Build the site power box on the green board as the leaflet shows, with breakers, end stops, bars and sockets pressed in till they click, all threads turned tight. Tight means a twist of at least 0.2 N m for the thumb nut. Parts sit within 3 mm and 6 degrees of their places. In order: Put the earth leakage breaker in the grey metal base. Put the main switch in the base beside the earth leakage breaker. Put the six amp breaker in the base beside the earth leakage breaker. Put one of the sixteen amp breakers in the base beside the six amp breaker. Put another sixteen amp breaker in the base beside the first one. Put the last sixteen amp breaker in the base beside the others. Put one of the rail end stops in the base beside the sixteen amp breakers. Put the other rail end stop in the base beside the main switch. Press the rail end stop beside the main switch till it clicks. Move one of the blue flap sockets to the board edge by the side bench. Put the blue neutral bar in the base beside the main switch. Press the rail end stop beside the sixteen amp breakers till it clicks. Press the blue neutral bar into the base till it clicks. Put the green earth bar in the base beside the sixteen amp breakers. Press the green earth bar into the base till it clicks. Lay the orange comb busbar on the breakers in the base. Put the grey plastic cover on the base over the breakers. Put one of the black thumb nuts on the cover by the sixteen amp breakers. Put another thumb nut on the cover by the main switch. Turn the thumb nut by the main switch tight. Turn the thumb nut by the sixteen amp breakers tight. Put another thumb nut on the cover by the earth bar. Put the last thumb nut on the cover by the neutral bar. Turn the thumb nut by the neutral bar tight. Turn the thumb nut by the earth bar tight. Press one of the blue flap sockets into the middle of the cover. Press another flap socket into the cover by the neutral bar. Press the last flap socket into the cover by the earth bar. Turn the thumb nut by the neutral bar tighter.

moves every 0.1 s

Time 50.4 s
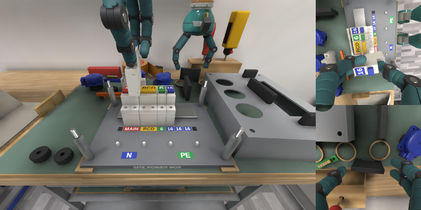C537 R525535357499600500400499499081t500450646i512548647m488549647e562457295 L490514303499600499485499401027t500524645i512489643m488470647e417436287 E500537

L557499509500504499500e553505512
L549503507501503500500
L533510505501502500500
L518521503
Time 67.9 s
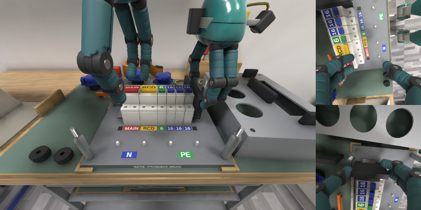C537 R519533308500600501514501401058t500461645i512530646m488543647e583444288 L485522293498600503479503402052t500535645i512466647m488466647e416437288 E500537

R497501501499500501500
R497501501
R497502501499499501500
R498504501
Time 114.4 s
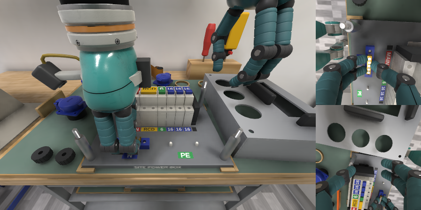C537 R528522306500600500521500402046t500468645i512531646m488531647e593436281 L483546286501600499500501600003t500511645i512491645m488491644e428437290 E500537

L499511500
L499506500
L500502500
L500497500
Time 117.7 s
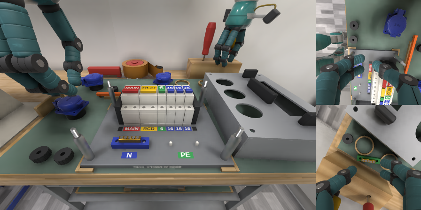C537 R554533357499600500420500441042t500470646i512529647m488529647e582454290 L462522293501600499500501600013t500516646i512486646m488485646e401425275 E500537

R500525500e496511503
R500525500
R500524500t500501500i500499500m500499500
R500519500
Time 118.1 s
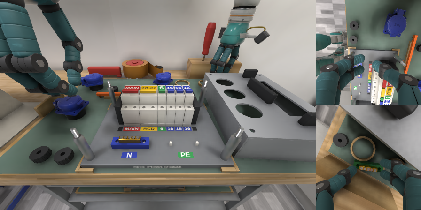C537 R554543357500600500420500441042t500470646i512529647m488529647e580459292 L462522293501600499500501600013t500516646i512486646m488485646e401425275 E500537

R500511500
R500505500
hold
hold
Rt500505500i500495500m500496500
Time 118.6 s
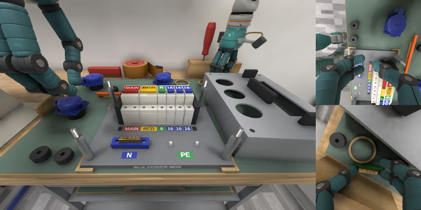C537 R554545357500600500420500440041t500470646i512529647m488528647e580461292 L462522293501600499500501600013t500516646i512486646m488485646e401425275 E500537

R500501500t500506500i500494500m500495500
Rt500506500
Rt500501500i500495500m500495500
Rt500503499i500498500m500498500
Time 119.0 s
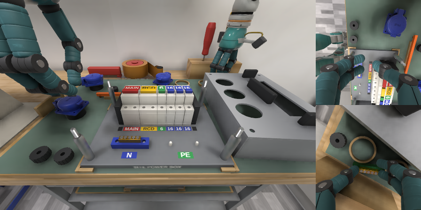C537 R554545357500600500420500441033t500474646i512522647m488525647e580461292 L462522293501600499500501600013t500516646i512486646m488485646e401425275 E500537

Rt500508497i500495498m500495498
Rt500514495i500493497m500491497
Rt500515495i500492497m500490497
Rt500513496m500489497
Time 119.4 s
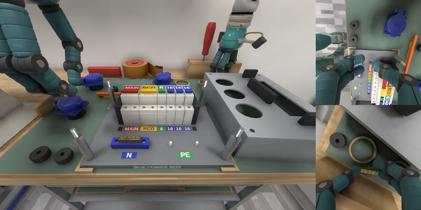C537 R554545357499600500420500441026t500477645i512515644m488526646e580461292 L462522293501600499500501600013t500516646i512486646m488485646e401425275 E500537

Rm500488497
R499501499t500511497
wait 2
R499495500 L501500504500505500500
R499486499 L502500510500512500500
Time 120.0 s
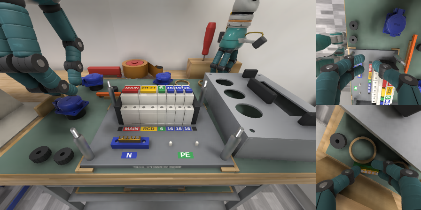C537 R554545357500600500420500441025t500477645i512514644m488526646e580461292 L463522294501600499503501600013t500516646i512486646m488485646e401425275 E500537

R497471497t500512496i500499500m500486497 L503500518500522500500
R495461492500501500500t500510497m500491498e507472494 L503499525500532500500
R488458481500503500500t500510497i500498500m500489497e510465490 L504500530501538500500
R480461468499506500500m500488497e513464487 L505500533501541500500
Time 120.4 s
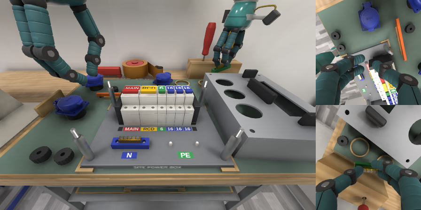C537 R551530352499600501418500442019t500482644i512513644m488525647e584450289 L464522304500600499546501589013t500516646i512486646m488485646e403429279 E500537

R473473456499508501500t500509497e514467486 L505501534500543500500
R468485448499509501500e510472487 L505501535501544500500
R465493445499509501500e505477489 L505501535501544500500
R464497444499510501500 L504504534501543500500
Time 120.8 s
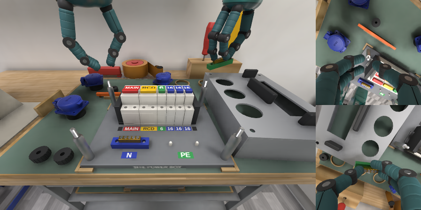C537 R537521331499600501412499453018t500483644i512512644m488526647e588436283 L466522319500600499591501542013t500516646i512486646m488485646e407436284 E500537

R465501443499510501500 L504517530501538500500
R465500444499510501500e490483497 L503527525501531500500
R464500444499509501500e484482499 L502534516501521500500
R465502445499509501500e479486502 L501537508501511500500
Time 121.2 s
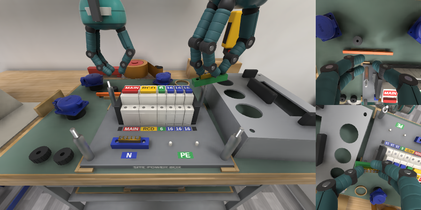C537 R522522306498600500406498467018t500483644i512512644m488526648e584429281 L468533330499600499600500497013t500516646i512486646m488485646e412447289 E500537

R468509449499509501500e475492506 L500530503
R473519456499508501500e471498509 L500518501501501500500
R481530470499505501500e473508512 L501508500
R489535483499503501500e479516513
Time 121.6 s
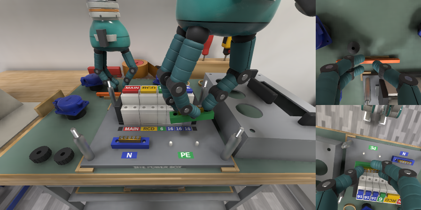C537 R510530287497600500403497477018t500483644i512512644m488526648e572428285 L468542331499600500600501493013t500516646i512486646m488485646e414452291 E500537

R496530492e487517511
R499519498
R500509500
hold
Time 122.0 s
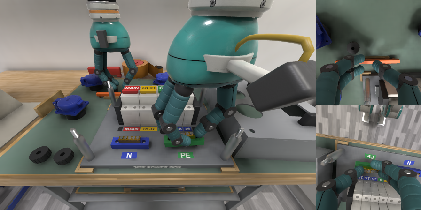C537 R509539285497600499402497478018t500483644i512512644m488526648e568433288 L468542331499600500600501493013t500516646i512486646m488485646e414452291 E500537

hold
hold
R502500502501501502500
R503501502502502504500
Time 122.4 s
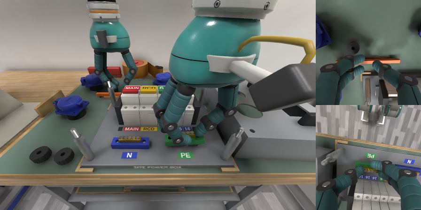C537 R509539285495600501402495479018t500483644i512512644m488526648e569433288 L468542331499600500600501493013t500516646i512486646m488485646e414452291 E500537

R503501501502502505500
R503501501502502504500
R502504501501501503500
R501507500
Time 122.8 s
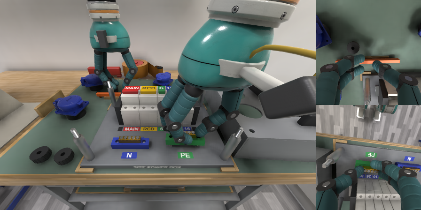C537 R510540286489599503402490481018t500483644i512512644m488526647e573434288 L468542331499600500600501493013t500516646i512486646m488485646e414452291 E500537

R501509499t500509497i500498500m500485496
R500511499t500507498i500499500m500487497
hold
R501511498t500505499i500501501m500488498
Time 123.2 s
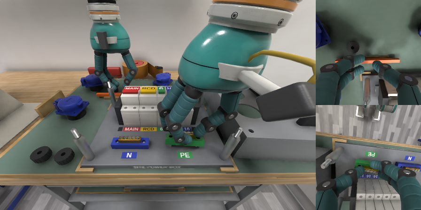C537 R510540287488599504402489481016t500485643i512511644m488525646e573435288 L468543331499600499600501493013t500516646i512486646m488485646e414452291 E500537

Rt500500501i500505502m500492499
hold
hold
R500510497
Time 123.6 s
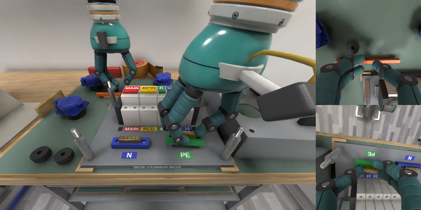C537 R510540287488599504402489481020t500482644i512515645m488525646e574435288 L468543331499600499600501493013t500516646i512486646m488485646e414452291 E500537

R499509496
R499508496499500498500
R499507496t500505499i500499500m500491500
R499507496t500507498i500498499m500491499
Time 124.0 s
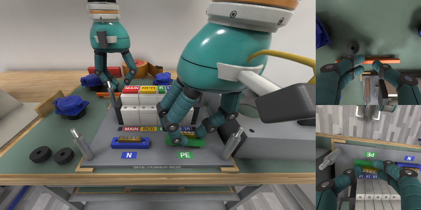C537 R509540286488599504402489482021t500481645i512515646m488524646e573435288 L468542331499600500600501493013t500516646i512486646m488485646e414452291 E500537

R499506496
R498506496t500508497i500498499m500490498
R498505497t500508498
R498504498t500506498i500501500m500492499
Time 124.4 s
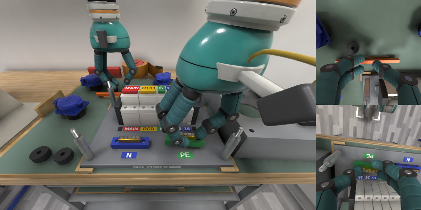C537 R509540285489599504402490482020t500481644i512513645m488523646e572435288 L468542331499600500600501493013t500516646i512486646m488485646e413452291 E500537

Rt500504500i500502501m500494500
hold
hold
R500505499499498499500
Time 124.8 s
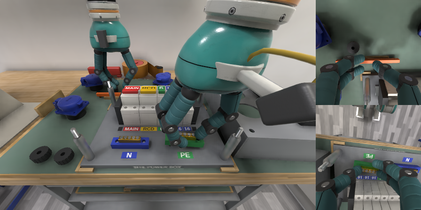C537 R509540285489599504402490481022t500480645i512515645m488523647e572435288 L468542331499600500600501493013t500516646i512486646m488485646e413452291 E500537

R500505499499496499500t500506498m500495499
R500505499499495499500
R500505499499495500500t500504499i500501500
R501504499499495500500t500503499i500502500m500496499
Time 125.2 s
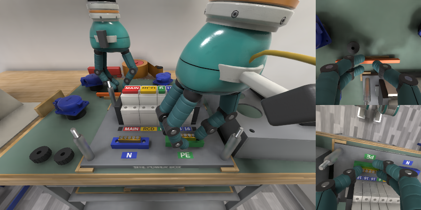C537 R509540285489599503404490476021t500480645i512515646m488523647e572435288 L468542331499600500600501493013t500516646i512486646m488485646e414452291 E500537

R500503500500496500500e497498500
R500501500500498499500t500497501i500504501m500500501e496497500
R499500500t500495502
Rt500495502
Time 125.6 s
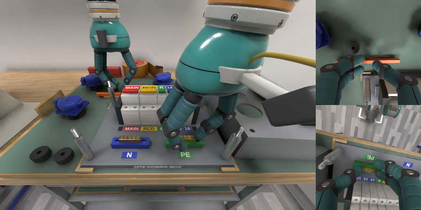C537 R509541285490599502404491472023t500479646i512519646m488520647e571435288 L468542331499600500600501493013t500516646i512486646m488485646e414452291 E500537

Rt500496501
R500501500
Rt500500499
hold
Rt500502499
Rt500501500m500499499
R500502500
hold
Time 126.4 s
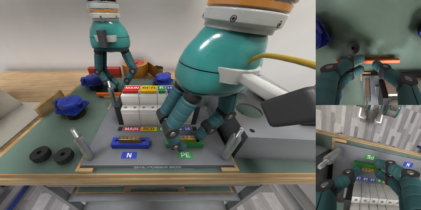C537 R509541285490599502404491472023t500479645i512519646m488520646e571435288 L468542331499600500600501493013t500516646i512486646m488485646e414452291 E500537

hold
R501499500
R500496500
R500492500
R500491500500499500500m500501500
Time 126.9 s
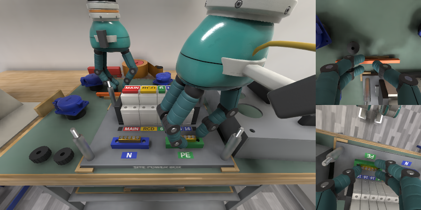C537 R509539285490599502404491472023t500479645i512519646m488519646e572433288 L468542331499600500600501493013t500516646i512486646m488485646e414452291 E500537

R500494500500496500500t500503499i500497499m500498500
R500498500500491499500t500501500i500499500m500499500
R499500501500481498500t500504499i500497499m500498500
R498502502500472498500t500508497i500494498m500494498
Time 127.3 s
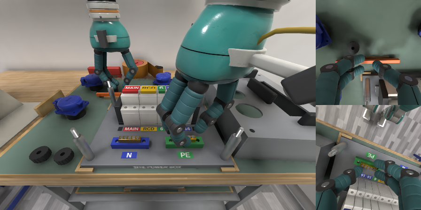C537 R509538285491600500413492452019t500482645i512517646m488518646e572433287 L468542331499600500600501493013t500516646i512486646m488485646e414452291 E500537

R498503502500465497500t500501500i500499500m500499500e494504503
R499502502501462497500t500497501i500502501m500501501
R498502502501460497500t500495502
R499503502502460497500e491503503
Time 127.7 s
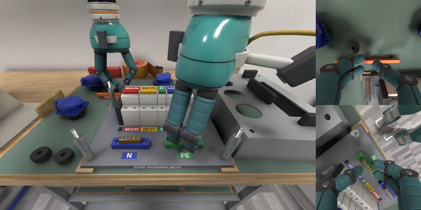C537 R508539286497600498454496411019t500481645i512517646m488518646e570435289 L468543331499600500600501493013t500516646i512486646m488485646e414452291 E500537

R498502502502463498500
R498502502502467498500
R499502501502476499500
R500501500501485499500
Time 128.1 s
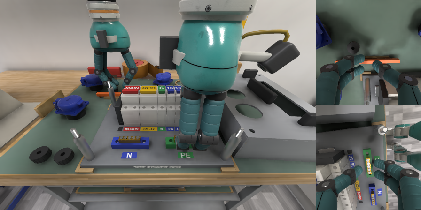C537 R508539287499600500495500400020t500481645i512518646m488518647e567436290 L468542331499600500600501493013t500516646i512486646m488485646e414452291 E500537

R500500500500493499500
R500500500500498500500
hold
hold
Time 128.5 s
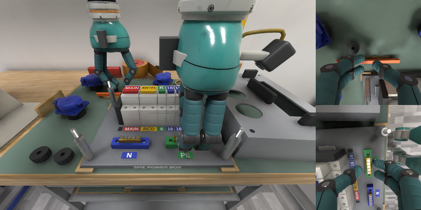C537 R508539287500600500499500400020t500481645i512518646m488518647e567436290 L468542331499600500600501493013t500516646i512486646m488485646e414452291 E500537

R500504500
R500508499501499500500t500504500i500496500m500496500
R500509499t500502500i500499500m500498500
R500508500t500506498i500495498m500495498
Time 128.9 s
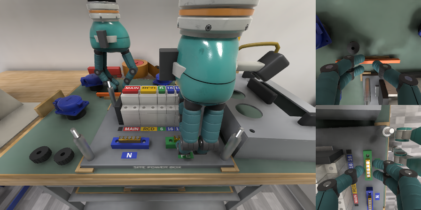C537 R508543286500600501500501400016t500483645i512516646m488516647e566438290 L468542331499600500600501493013t500516646i512486646m488485646e414452291 E500537

Rt500501500i500499500m500499500
R500501500t500505499i500496499m500496499
Rt500500501i500499501m500499501
Rt500503501i500497501m500496501
R500501500t500503501i500497501
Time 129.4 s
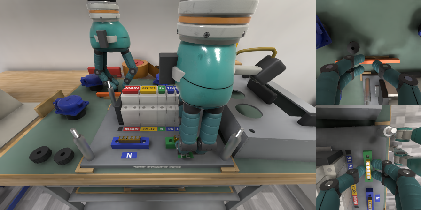C537 R508543286500600501500501400009t500486645i512513647m488512647e566439291 L468542331499600500600501493013t500516646i512486646m488485646e414452291 E500537

Ri500496500m500495500
Rt500500501i500495500m500499500
Rt500504498i500497498m500496498
Rt500506497i500497498m500495498
Rt500508497i500496498m500494498
Ri500495498m500494498
R500501500i500494499m500493498
Rt500508497i500494498
Rt500509496i500493498m500492497
hold
Rt500511495i500493497m500492497
R500502500
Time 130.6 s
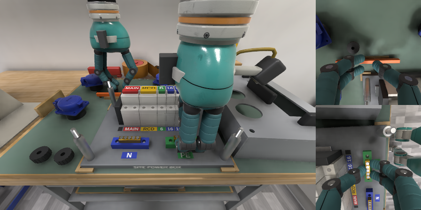C537 R508543286500600501500501400003t500488646i512509646m488509646e566439291 L468542331499600500600501493013t500516646i512486646m488485646e414452291 E500537

R501503500501501501500t500513495i500491497m500491497
R501506500t500514494i500491497e498501501
R501510500e495504502
R501513500
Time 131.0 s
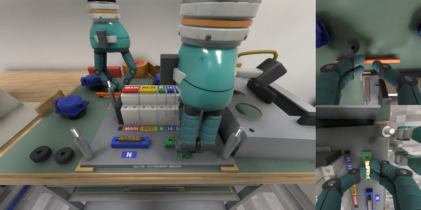C537 R508544286499600502499502400003t500489646i512509645m488508646e566439291 L468542331499600500600501493013t500516646i512486646m488485646e414452291 E500537

R501515500
hold
hold
R500501502500500500500 L500500502
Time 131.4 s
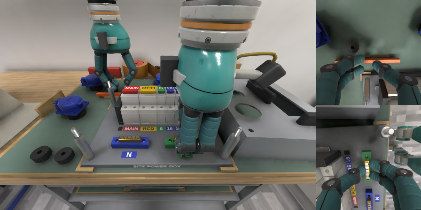C537 R508544286499600502499502400003t500488646i512508645m488508646e566439291 L468543331499600499600501493013t500516646i512486646m488485646e414452291 E500537

hold
Rt500513494i500491497m500490496
hold
hold
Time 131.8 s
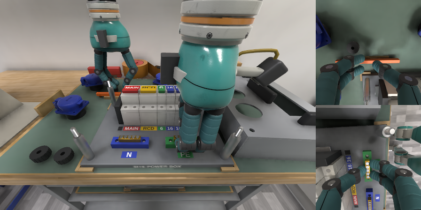C537 R508543286499600502499502400003t500488646i512509646m488509646e566438291 L468542331499600500600501493013t500516646i512486646m488485646e414452291 E500537

R499500501
R499499501
hold
R500499500
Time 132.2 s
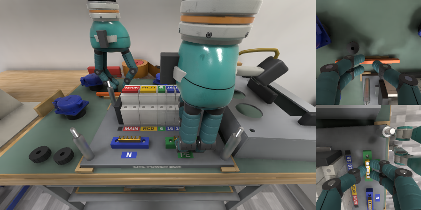C537 R508543286499600502499502400003t500489646i512509646m488509646e566438291 L468542331499600500600501493013t500516646i512486646m488485646e414452291 E500537

hold
hold
Lt500505502i500495502m500495502
Lt500527505i500473505m500473505
Lt500558498i500449501m500448500
